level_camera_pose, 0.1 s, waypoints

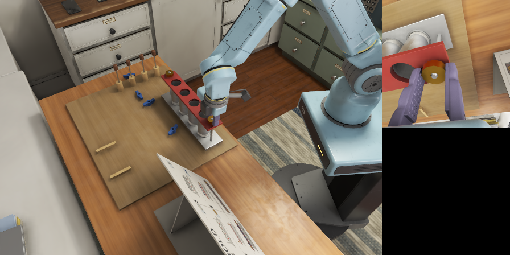R 60 706 621, 0 100 0, 48 0 -88, 28. Camera 1703, -1 76 65, 100 2 0
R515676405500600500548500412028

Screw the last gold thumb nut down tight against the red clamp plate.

R513676405500600500501500400018
